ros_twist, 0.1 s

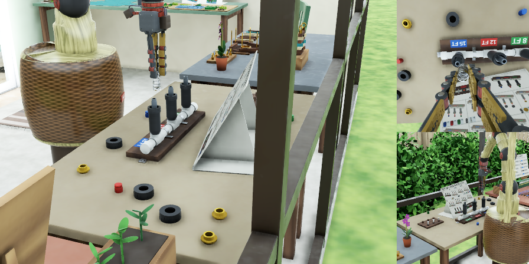R 411 -417 258, 0 1 -100, 28 96 1, 22. Base. Camera 651 -1793 633, -8 92 -38, 100 8 -1

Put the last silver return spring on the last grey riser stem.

twist: {linear: {x: -0.025, y: -0.033, z: -0.035}, angular: {x: 0.00, y: 0.00, z: 0.00}}
gripper: {position: 0.017}
cmd_vel: {linear: {x: 0.000, y: 0.000}, angular: {z: 0.00}}
